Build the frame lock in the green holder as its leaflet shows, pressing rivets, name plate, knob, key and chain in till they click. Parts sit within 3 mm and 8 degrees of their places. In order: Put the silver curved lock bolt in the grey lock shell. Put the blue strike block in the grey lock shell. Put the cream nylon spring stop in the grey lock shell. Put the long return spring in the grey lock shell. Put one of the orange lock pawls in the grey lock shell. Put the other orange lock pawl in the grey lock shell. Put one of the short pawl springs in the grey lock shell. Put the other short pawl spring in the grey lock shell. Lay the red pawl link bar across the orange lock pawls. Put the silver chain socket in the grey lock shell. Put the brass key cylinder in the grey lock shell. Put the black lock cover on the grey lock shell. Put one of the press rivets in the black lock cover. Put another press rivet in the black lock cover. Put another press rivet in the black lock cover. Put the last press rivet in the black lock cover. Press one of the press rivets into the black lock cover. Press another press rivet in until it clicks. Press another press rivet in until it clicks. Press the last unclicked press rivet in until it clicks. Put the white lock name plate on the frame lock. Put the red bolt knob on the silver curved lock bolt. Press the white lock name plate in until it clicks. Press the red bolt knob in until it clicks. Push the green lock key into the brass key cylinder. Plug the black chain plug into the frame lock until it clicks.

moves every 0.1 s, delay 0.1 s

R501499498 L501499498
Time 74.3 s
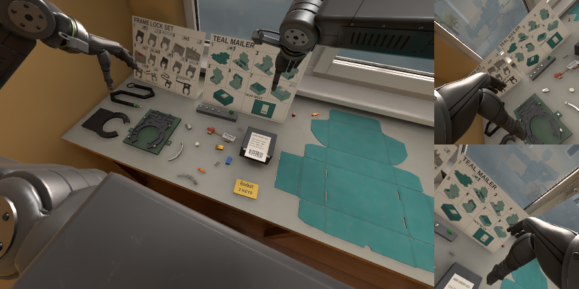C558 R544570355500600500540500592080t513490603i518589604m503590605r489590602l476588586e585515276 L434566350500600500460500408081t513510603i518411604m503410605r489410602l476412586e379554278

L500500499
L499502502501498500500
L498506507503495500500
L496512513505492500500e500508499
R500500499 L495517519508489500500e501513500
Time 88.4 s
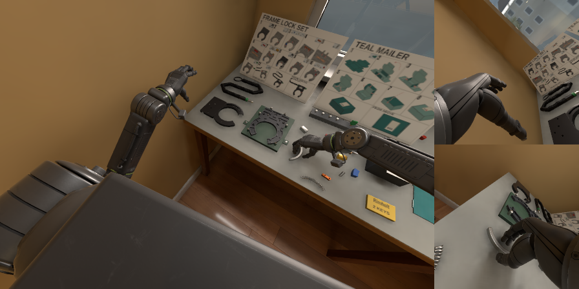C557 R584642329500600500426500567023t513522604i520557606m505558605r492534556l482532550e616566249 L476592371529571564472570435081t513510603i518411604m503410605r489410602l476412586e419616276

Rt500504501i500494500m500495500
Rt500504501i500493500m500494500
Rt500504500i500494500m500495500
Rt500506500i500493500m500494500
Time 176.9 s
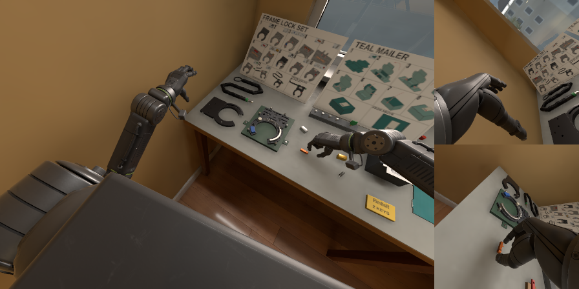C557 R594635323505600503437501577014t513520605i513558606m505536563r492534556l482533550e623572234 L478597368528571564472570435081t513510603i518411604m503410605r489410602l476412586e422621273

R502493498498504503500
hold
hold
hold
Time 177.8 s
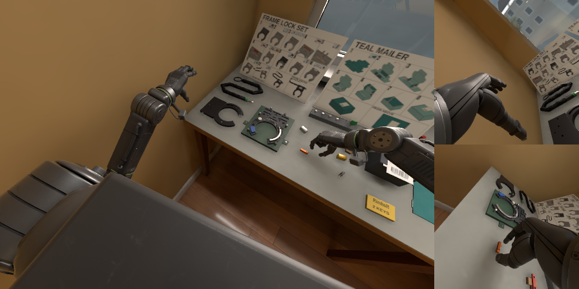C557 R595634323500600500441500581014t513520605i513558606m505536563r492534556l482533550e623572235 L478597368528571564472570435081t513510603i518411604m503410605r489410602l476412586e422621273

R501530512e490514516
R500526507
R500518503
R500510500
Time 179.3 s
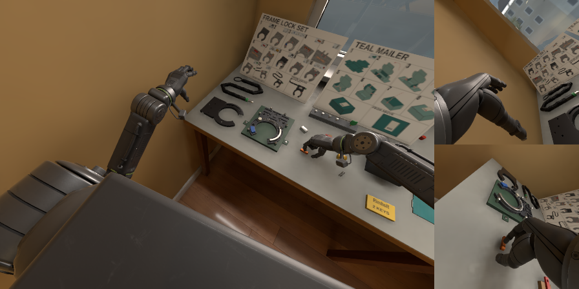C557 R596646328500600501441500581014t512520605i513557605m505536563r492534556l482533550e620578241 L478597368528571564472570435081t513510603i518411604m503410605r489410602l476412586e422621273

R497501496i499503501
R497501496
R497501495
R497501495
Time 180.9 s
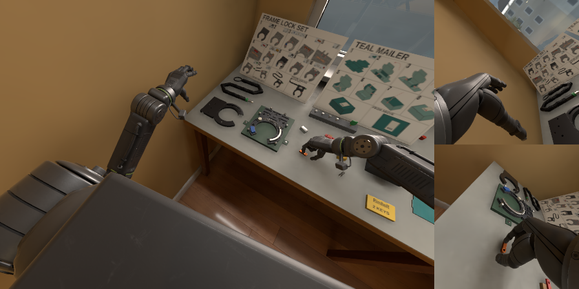C557 R591639326500600500442500581015t512520605i513559606m505536563r492534556l482533550e619571239 L476592371529571564472570435081t513510603i518411604m503410605r489410602l476412586e419616276

hold
R500500499
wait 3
R500494499
R499489500
R499480502
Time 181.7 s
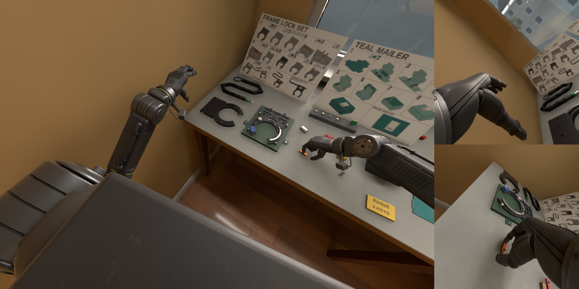C557 R591638326500600500442500581015t512520605i513559606m505536563r492534556l482533550e619571239 L476592371529571564472570435081t513510603i518411604m503410605r489410602l476412586e419616276

R498474504
R498473506
R498477505
R499484504
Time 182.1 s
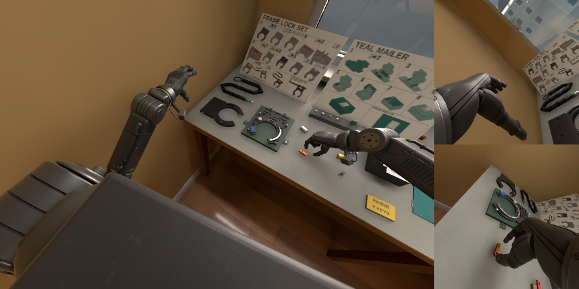C557 R592636325500600500441500581015t512520605i513559606m505536563r492534556l482533550e622573238 L478597368528571564472570435081t513510603i518411604m503410605r489410602l476412586e422621273

hold
hold
hold
hold
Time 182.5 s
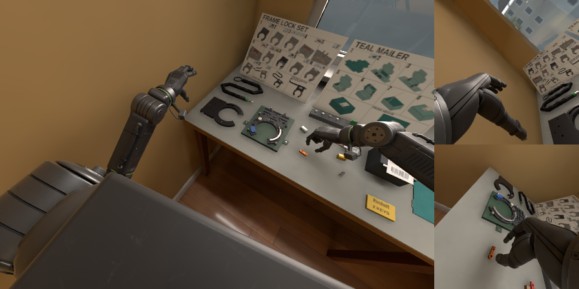C557 R590627328500600500442500581015t512520605i513559606m505536563r492534556l482533550e620567240 L476592371529571564472570435081t513510603i518411604m503410605r489410602l476412586e419616276

Rt500499500i500501500
Rt500493501i501509501m499501509
Rt500482501i502519501m499508527
Rt500474499i504524499m499532539
Rt500476498i504520498m500549533
Ri502513498m501540516
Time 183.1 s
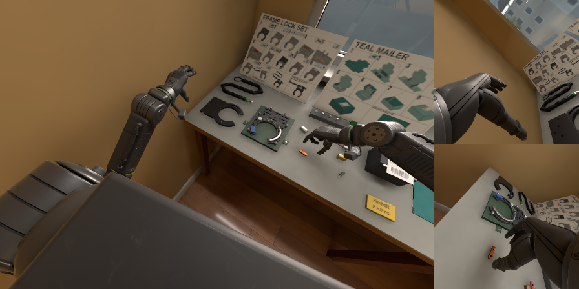C557 R590627328500600500442500581043t512505606i515576607m504544590r492534556l482533550e620567240 L476592371529571564472570435081t513510603i518411604m503410605r489410602l476412586e419616276

Ri503506498m501526502
Rm501511499
hold
Ri501503499
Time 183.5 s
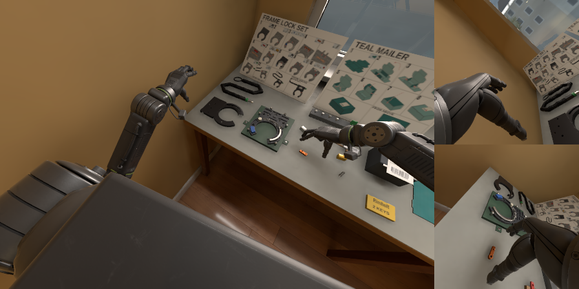C557 R590627328500600500442500581080t512490603i519586605m505588605r492534556l482533550e620567240 L476592371529571564472570435081t513510603i518411604m503410605r489410602l476412586e419616276

R499500499500501500500t500508501i501498500m500496500
R499500499500504500500t500513501i501493500m500490500
R500501499500507500500t500515501i500490500m500488500
R500502499500512500500t500512500i500493499m500488500
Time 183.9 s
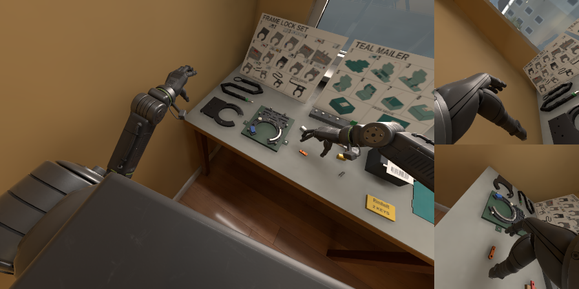C557 R590628328500600500444500583070t512499604i520580607m505583605r492534556l482533550e620567240 L476592371529571564472570435081t513510603i518411604m503410605r489410602l476412586e419616276

R500503499500516500500t500512500i500492499m500488500e502495497
R500504499500519500500t500514500i500490500m500488500
R500504499500521500500t500513500i500488500m500488500
R500505499500522500500t500504500i500488500m500488500
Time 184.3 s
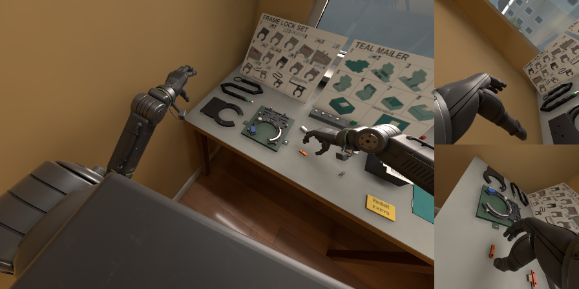C557 R593634327500600500460500591041t512515605i520569606m505568605r492534556l482533550e623571237 L478597368528571564472570435081t513510603i518411604m503410605r489410602l476412586e422621273

R500505499500522500500t500503500i500495500m500495500
R500505499500522500500t500502500i500494500m500495500
R500504500501523500500t500503499i500498499m500499499r500500499
R500504500501523500500t501508498i500495499m500496498r500500498l500500498
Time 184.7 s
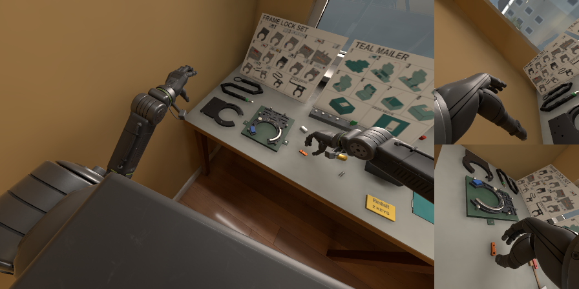C557 R593636326500600499484501599027t512519605i520560606m505559605r492534556l482533550e623572236 L478597368528571564472570435081t513510603i518411604m503410605r489410602l476412586e422621273

R500504500501523500500t500501500i500499500m500499500r499500500l500499500
R501504500501523500500t500503500i500498500m500498500r500500499l500500499
R500504500500523500500t500496501i500502500m500502501r500500501l500500501
R500505499500523500500t500498500i500501500m500501500e495508508
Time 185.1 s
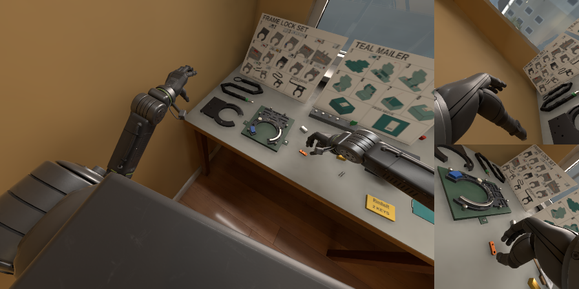C557 R593637327500600500511500599021t513523604i520557605m505557605r492533555l482533549e622575237 L478597368528571564472570435081t513510603i518411604m503410605r489410602l476412586e422621273

R500505499500522500500i500501500
R500505499500522499500
R500504500500522499500
R500505500500523499500
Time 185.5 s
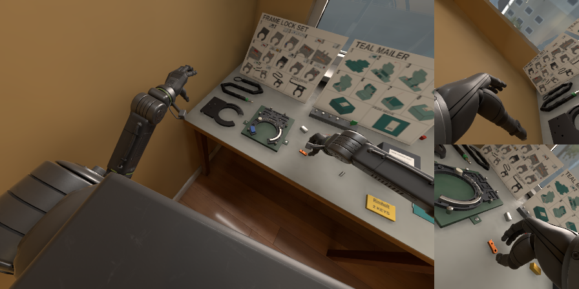C557 R591634329500600500537500593025t513521604i520558605m505558605r492533555l482533550e618573241 L476592371529571564472570435081t513510603i518411604m503410605r489410602l476412586e419616276

R501505499500522500500
R500504499500521500500
R500504499500518500500
R500503500500516499500
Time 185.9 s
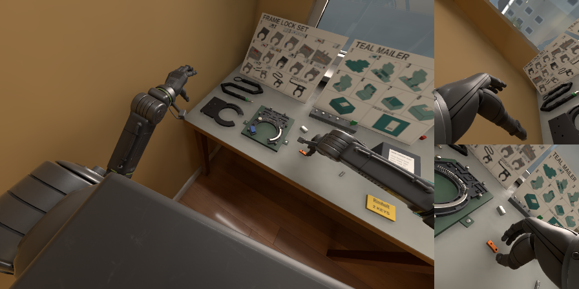C557 R591636329500600500559500581025t513521604i520558605m505558605r492534555l482533550e615576244 L476592371529571564472570435081t513510603i518411604m503410605r489410602l476412586e419616276

R500502499500513499500
R500501499500509500500
R500501499500506500500
hold
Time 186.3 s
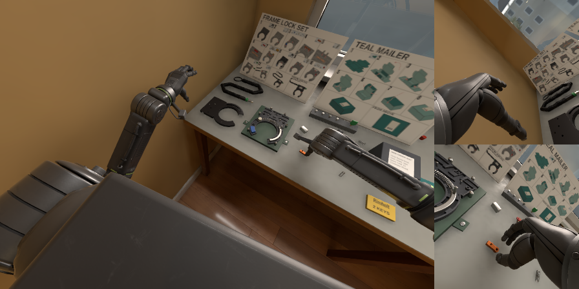C557 R591637329500600500570500571025t513521604i520558605m505558605r492534555l482533550e613578246 L476592371529571564472570435081t513510603i518411604m503410605r489410602l476412586e419616276

hold
hold
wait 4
R498503503
R496507507500499500500
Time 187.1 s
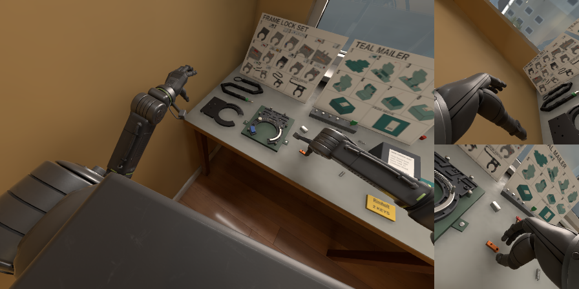C557 R591637329500600500571500570025t513521604i520558605m505558605r492534555l482533550e612579247 L476592371529571564472570435081t513510603i518411604m503410605r489410602l476412586e419616276

R495512509
R495515509501498500500e492505509
R497513506e494503507
R499510502
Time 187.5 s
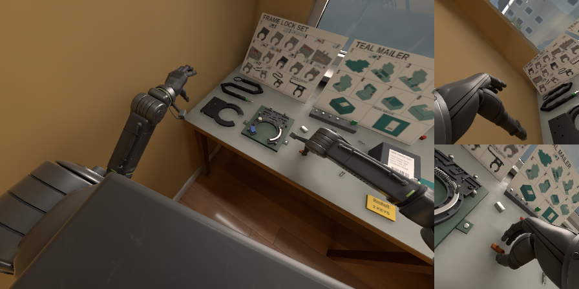C557 R590640331500600500571500571025t513521604i520558605m505558605r492534555l482533550e610580250 L476592371529571564472570435081t513510603i518411604m503410605r489410602l476412586e419616276

hold
R499502499500500500500
hold
Rt500500501
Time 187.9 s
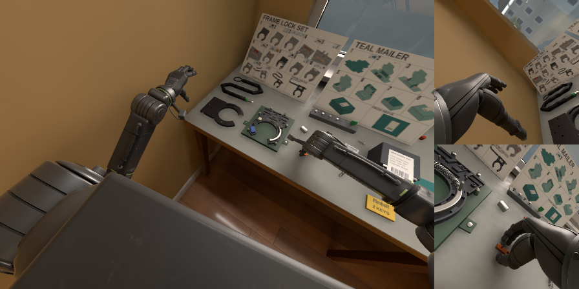C557 R592648330500600500570500572025t513521604i520558605m505558605r492534555l482533550e612586249 L478597368528571564472570435081t513510603i518411604m503410605r489410602l476412586e422621273

Rt500502500m500499500
R500500499t501507499i500497500m500497499r500501498l500500499
Rt501512497i499494499m500494498r500500497l501500498
Rm500495499
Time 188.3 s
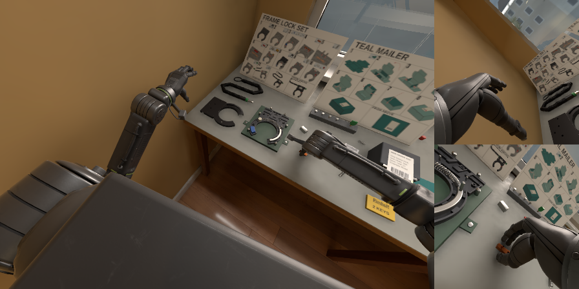C557 R592648331500600500570500572019t513524604i520557605m505556604r492534554l482533549e612586249 L478597368528571564472570435081t513510603i518411604m503410605r489410602l476412586e422621273

Ri500496499m500496499r500500498l501500498
Rt500504499i500497500m500497500r500500498l500500498
Rr500500498
Rr500500498l500500498
Rt500504499i500497499m500497499r500500498
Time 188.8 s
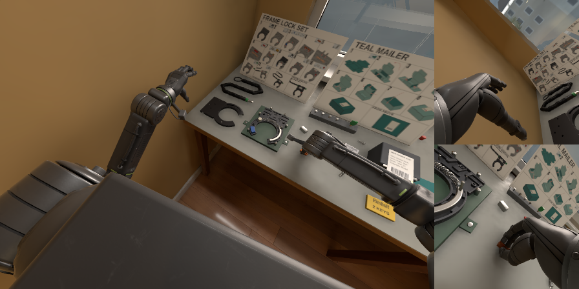C557 R592648330500600500570500572007t513532602i519552605m505551604r492534551l482533546e612586249 L478597368528571564472570435081t513510603i518411604m503410605r489410602l476412586e422621273

Rr500500498l500501498
Ri500497499r500501498
Rt501505499l500501498
hold
Rr499501499l500501499
Rt501506498i499496499m500497499
Rm500496499
R500499499t501507498r500501499
Rm499496499
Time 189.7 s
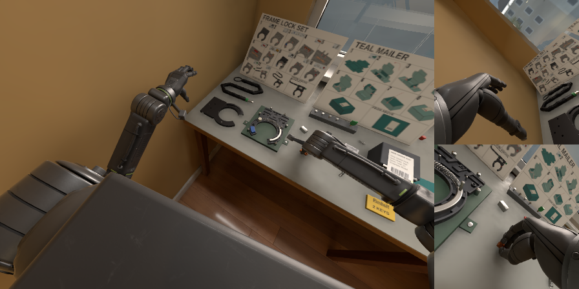C557 R592648330500600500570500572005t513533602i519551604m506551604r491535548l482535543e612586249 L478597368528571564472570435081t513510603i518411604m503410605r489410602l476412586e422621273

Ri500496499
Ri500495499
Rm500495499
hold
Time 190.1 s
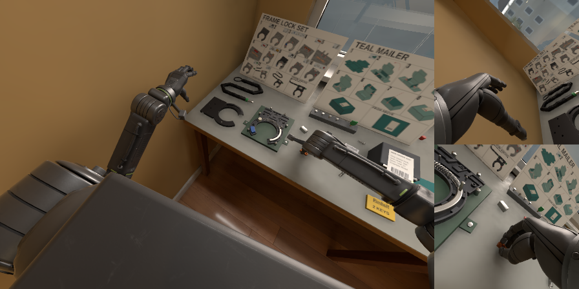C557 R592648330500600500570500572005t513533603i520551605m505550604r491536547l482535543e612586249 L478597368528571564472570435081t513510603i518411604m503410605r489410602l476412586e422621273

Rt501508497
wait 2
R500494500
R499488501
R498477503500498500500
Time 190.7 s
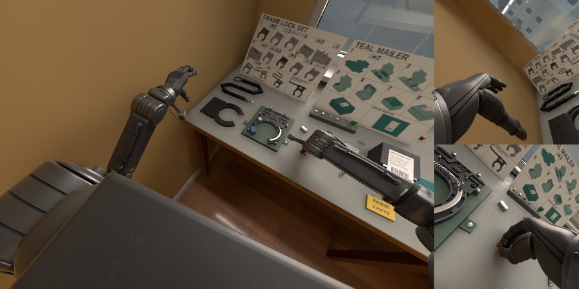C557 R592648331500600500570500572003t514534602i520550605m505549604r491536547l482535543e612586249 L478597368528571564472570435081t513510603i518411604m503410605r489410602l476412586e422621273

R496469508500497500500t500503499e504482508
R490466520500495500500t500502500i500497500m500498500e498477520
R483468535500493500500t498491504i501502502m500501502r500498508l501498507e489478531
R477477547500492500500t499495504i500499502m500499502e477486539
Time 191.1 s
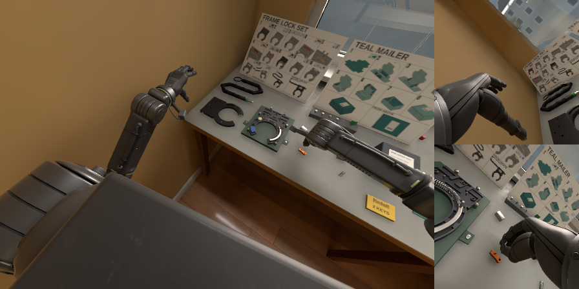C557 R588633337500600500567500574000t514538601i520547604m505546604r491536547l482535543e610576253 L476592371529571564472570435081t513510603i518411604m503410605r489410602l476412586e419616276

R474487554500492500500t499497503i500497501m500497502e467494543
R473494557501492500500t500503501i500494500m500496500l500500502e460497544
R477498547501494500500t500504499i500496499m500498499
R486499528t501510497i499494498m500496498r500500499l500500499
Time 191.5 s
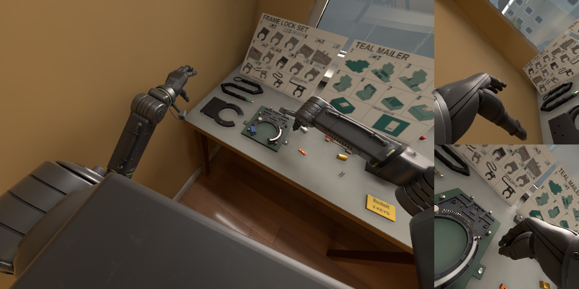C557 R581630357500600499561501579000t513535605i520545606m505543606r492534555l482533550e602573269 L477593375529571564471570435081t513510603i518411604m503410605r489410602l476412586e420617280

Rt501514495i498493497m500493497r500500497l500500498
Rt501508497i499496498m500496498l501500498
Rt500504499i499497499m500498499l501500498
Rt500503499m499498499r500500498l500500498
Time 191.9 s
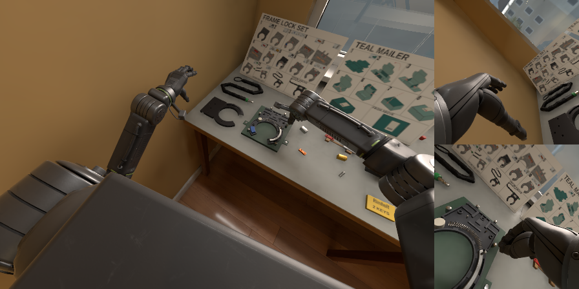C557 R579634358500600500558500581000t513537604i520543605m506542605r492534552l482533548e598577270 L478597368528571564472570435081t513510603i518411604m503410605r489410602l476412586e422621272

R500499499
R503497493500502500500t500501499i500500499m500500499r500500499
R506494485501503500500t500494500i500506500m500507500r500500502l500500501
R512493474501506499500t500489500i501511500m500512500r500500502l500500503
R517495465502508499500t500488500i501511500m500511500e525496478
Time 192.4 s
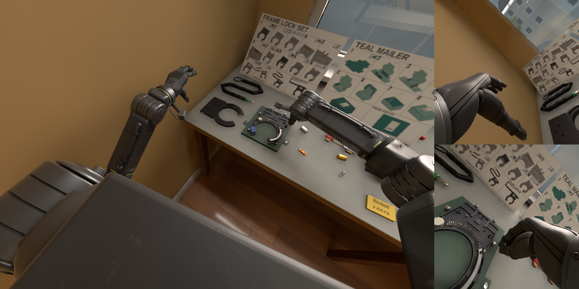C557 R579629361500600500561500580000t513535604i520544605m505544605r492534551l482533547e597573273 L477593375529571564471570435081t513510603i518411604m503410605r489410602l476412586e420617280

R521500458502511498500i500507500m500507500r500500502e528488476
R522505453502512498500l501500501e528480477
R521511454501512498500r500500502e524478480
R519516458501511498500e519480483
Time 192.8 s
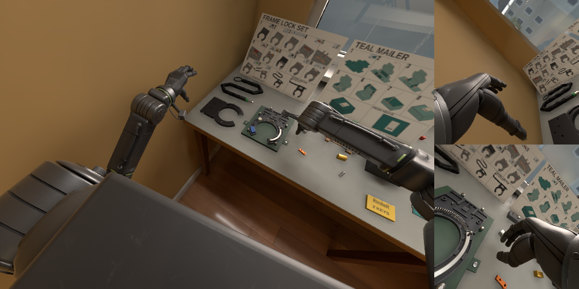C557 R586633344502600503568496574018t513524604i520555605m505555605r492534554l482533549e608574261 L478597368528571564472570435081t513510603i518411604m503410605r489410602l476412586e422621272

R515520466501510498500e511484491
R512521475500508499500e504490498
R508518483500506499500e501496500
R505513489500504499500
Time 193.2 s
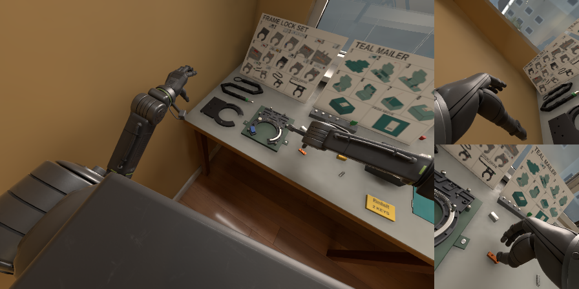C557 R591639332505600505576493565019t513524604i520555605m505555605r492534555l482533550e613569257 L478597368528571564472570435081t513510603i518411604m503410605r489410602l476412586e422621273

R503508493
R501503496500502500500
hold
R500500499
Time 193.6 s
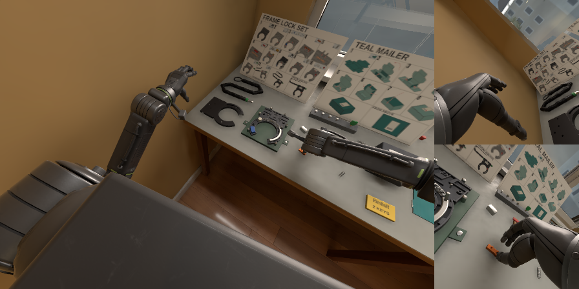C557 R593642329506600505578493562019t513524604i520555605m505555605r492534555l483533550e614569256 L478597368528571564472570435081t513510603i518411604m503410605r489410602l476412586e422621273

hold
hold
R500499499
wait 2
R498502502
R496506505
R494511506
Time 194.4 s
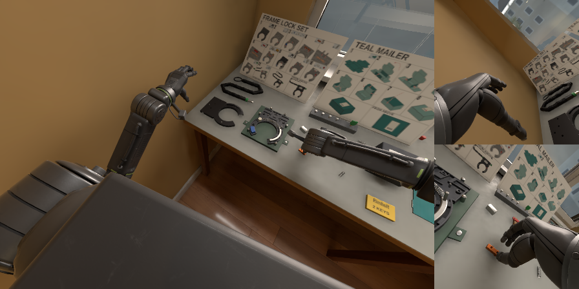C557 R593642330505600505578493562019t513524604i520555605m505555605r492534555l483533550e613569257 L478597368528571564472570435081t513510603i518411604m503410605r489410602l476412586e422621273

R495514506
R496512504
R499509501
R499505500500499500500
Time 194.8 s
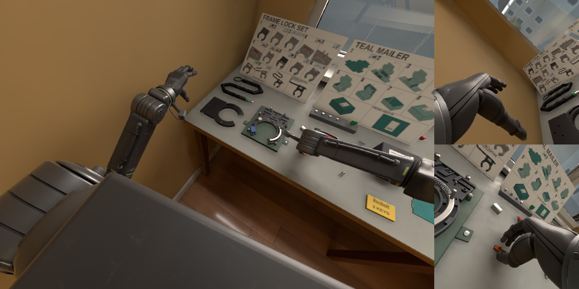C557 R591647332505600504578493562019t513524604i520555605m505555605r492534555l482533550e611572259 L478597368528571564472570435081t513510603i518411604m503410605r489410602l476412586e422621273

hold
hold
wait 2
Rt500502500i500498500m500498500
Rt500504500i500496500m500496500
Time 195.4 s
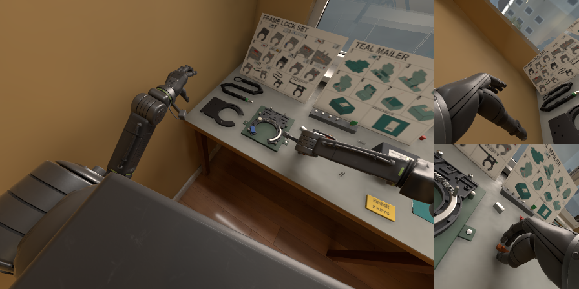C557 R591648332505600504578493562018t513524604i520555605m505555605r492534555l482533550e610573259 L478597368528571564472570435081t513510603i518411604m503410605r489410602l476412586e422621273

Ri500496500m500496500
Rt500504500i500495500m500496500
Rt500504500i500495500m500496500
Ri500495500m500496500
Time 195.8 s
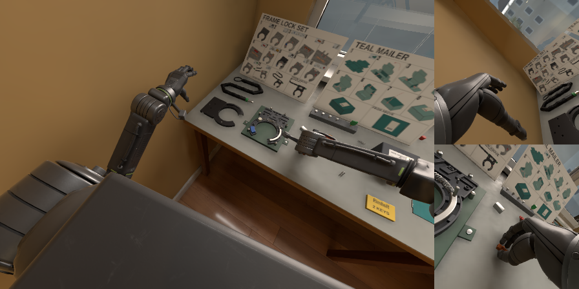C557 R591648332505600504578493562010t513527604i520550605m505550605r492534555l483533550e610573259 L478597368528571564472570435081t513510603i518411604m503410605r489410602l476412586e422621273

Rt500504500i500495500m500495500
Rt500499500i500499500m500495500
Rt500504499i499498499m500499499
Rt501509497i499496498m499498498r500500498l500500499
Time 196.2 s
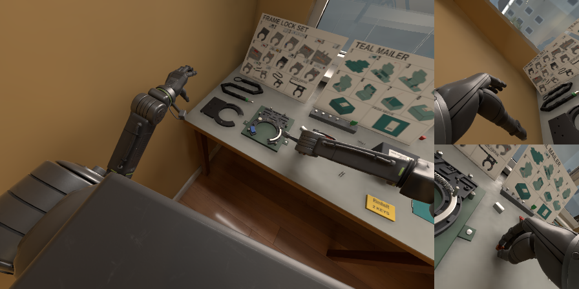C557 R591648332505600504578493562006t513528605i520547606m506547606r492534555l483533550e610573259 L478597368528571564472570435081t513510603i518411604m503410605r489410602l476412586e422621273

Rt501511497i499496498l500500498
Ri499495499m500497499r500500497
Rm500496498l501500498
Ri499495498r500500498l501500498
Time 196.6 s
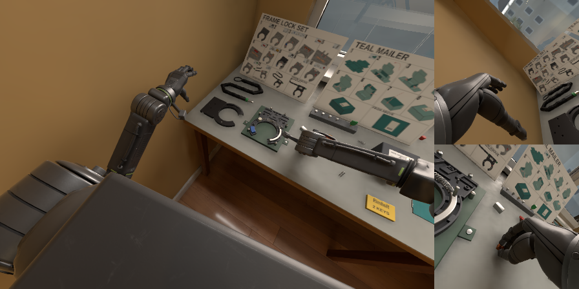C557 R591648332505600504578493562005t513530604i520547606m505548605r492534553l482533548e610573259 L478597368528571564472570435081t513510603i518411604m503410605r489410602l476412586e422621273

Rr500500498
hold
Rr500500498l500500498
Rt500504498i499497499m500498499r500500499l500500499
Rt500499500i500500501m500499500r500500501l500500501
Ri500501500m500501500
Rt500499500i500502500m500502500
Rt500498500i500502499m500503500
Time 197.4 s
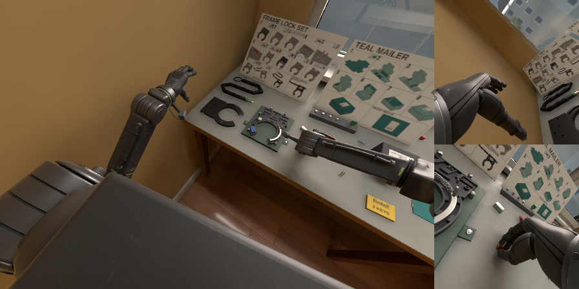C557 R591648332505600504578493562007t513528604i520548606m505548605r492533551l482533546e610573259 L478597368528571564472570435081t513510603i518411604m503410605r489410602l476412586e422621273

Rt500497500i500502500
hold
Rt500497500i500501500
hold
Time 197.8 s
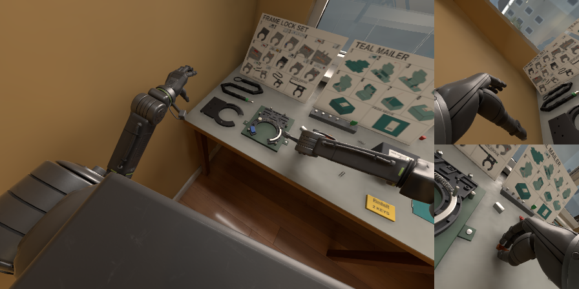C557 R591648332505600504578493562011t513527604i520550606m505551605r492533551l482533547e610573259 L478597368528571564472570435081t513510603i518411604m503410605r489410602l476412586e422621273

R500500499t500497501
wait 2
Rt500504500i500495500m500495500r500500504l500500503
Rt500505500
Rt500505500i500495500m500495500
Rt500501500i500495500m500497500
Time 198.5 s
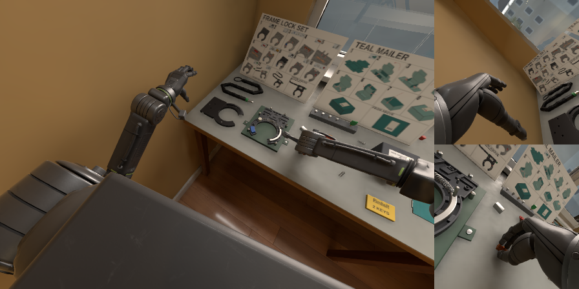C557 R591648332505600504578493562007t512527605i520547606m505548605r492533554l482533549e610573259 L478597368528571564472570435081t513510603i518411604m503410605r489410602l476412586e422621273

Rt501505499i499497499m500498499
Rt501510497i498496498m500496498r500500498l500500498
Rt501511496
Rt501512496i499495498m499495498r500500497l501500498
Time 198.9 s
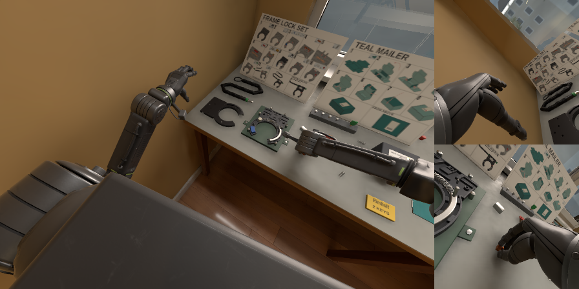C557 R591648332505600504578493562006t512528605i520546606m506546605r492533555l482533549e610573259 L478597368528571564472570435081t513510603i518411604m503410605r489410602l476412586e422621273

Rt501511497i499494498l501500498
Rr500500498
Rr500500498l500500498
hold
Rr500500498l500500498
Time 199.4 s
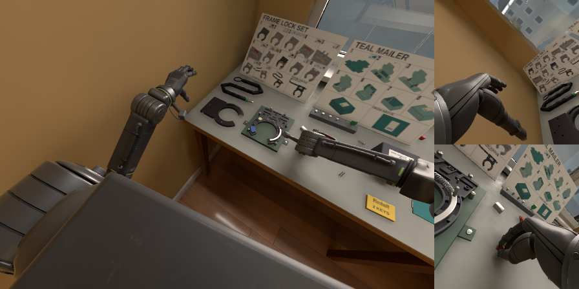C557 R591648332505600504578493562005t513529605i520546606m505546606r492533551l483533546e610573259 L478597368528571564472570435081t513510603i518411604m503410605r489410602l476412586e422621273

R500499499
R500498499r500501498l500501498
R500495499
R500493499
R500490499
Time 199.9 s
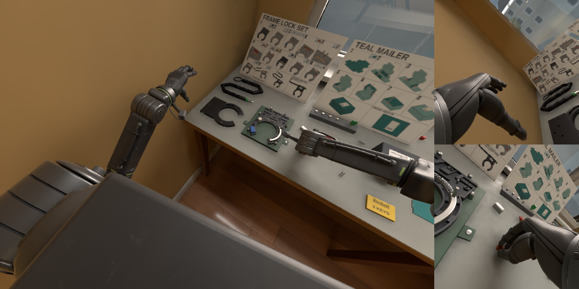C557 R591647332505600504578493562005t512529605i520546606m505546606r492534549l482534544e610572259 L478597368528571564472570435081t513510603i518411604m503410605r489410602l476412586e422621273

R500489499r499501499l500501499
R500487499e501488503
R500487499e501487503
R500490499e501489502
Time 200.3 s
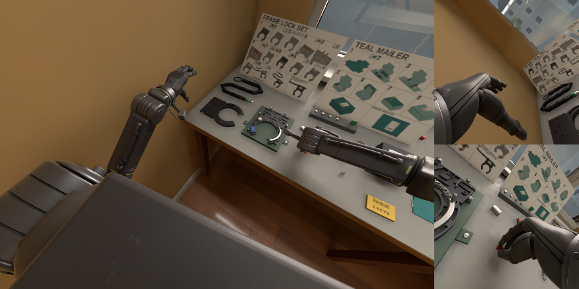C557 R591644332505600504578493562005t512529605i520546606m505546606r491535548l482535543e611570259 L478597368528571564472570435081t513510603i518411604m503410605r489410602l476412586e422621273

Rr500501499e499495503
R500497499
hold
hold
